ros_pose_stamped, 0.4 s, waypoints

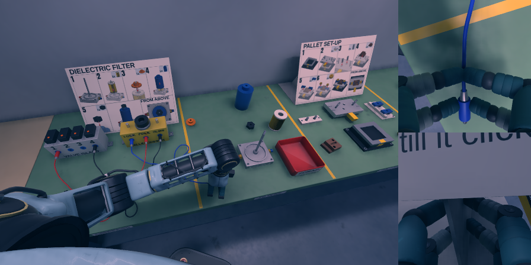R 105 -749 308, 7 -100 -2, -85 -5 -52, 0, tips 19 -9 130, 19 4 131, -19 7 131, -19 -5 131. L 385 33 27, 1 6 -100, 98 20 2, 0, tips 19 4 110, 19 -7 111, -19 -13 108, -19 12 108. Base. Camera 124 17 664, 59 17 -79, 28 -96 0
right_pose: {position: {x: 0.1046, y: -0.7486, z: 0.3078}, orientation: {x: 0.371, y: -0.610, z: 0.622, w: 0.322}}
right_gripper: {position: 0.0000}
right_thumb: {thumb_x: 0.0185, thumb_y: -0.0086, thumb_z: 0.1302}
right_index: {index_x: 0.0186, index_y: 0.0041, index_z: 0.1306}
right_middle: {middle_x: -0.0186, middle_y: 0.0073, middle_z: 0.1306}
right_ring: {ring_x: -0.0186, ring_y: -0.0052, ring_z: 0.1307}
left_pose: {position: {x: 0.3849, y: 0.0335, z: 0.0267}, orientation: {x: -0.634, y: -0.773, z: -0.026, w: 0.017}}
left_gripper: {position: 0.0000}
left_thumb: {thumb_x: 0.0186, thumb_y: 0.0044, thumb_z: 0.1104}
left_index: {index_x: 0.0186, index_y: -0.0072, index_z: 0.1106}
left_middle: {middle_x: -0.0186, middle_y: -0.0125, middle_z: 0.1077}
left_ring: {ring_x: -0.0186, ring_y: 0.0123, ring_z: 0.1079}
base: {forward: 0.0000, left: 0.0000, turn_left: 0.000}

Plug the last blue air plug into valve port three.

right_pose: {position: {x: 0.1043, y: -0.7471, z: 0.3093}, orientation: {x: 0.367, y: -0.610, z: 0.625, w: 0.320}}
right_thumb: {thumb_x: 0.0188, thumb_y: 0.0135, thumb_z: 0.1172}
right_index: {index_x: 0.0186, index_y: -0.0228, index_z: 0.1126}
right_middle: {middle_x: -0.0186, middle_y: -0.0260, middle_z: 0.1075}
right_ring: {ring_x: -0.0186, ring_y: 0.0238, ring_z: 0.1107}
left_pose: {position: {x: 0.3711, y: 0.1428, z: 0.0709}, orientation: {x: -0.484, y: -0.872, z: -0.018, w: -0.074}}
left_thumb: {thumb_x: 0.0186, thumb_y: -0.0031, thumb_z: 0.1049}
left_index: {index_x: 0.0186, index_y: 0.0030, index_z: 0.1032}
left_middle: {middle_x: -0.0186, middle_y: -0.0062, middle_z: 0.1040}
left_ring: {ring_x: -0.0186, ring_y: 0.0061, ring_z: 0.1041}
base: {forward: 0.0001, left: -0.0001, turn_left: 0.000}
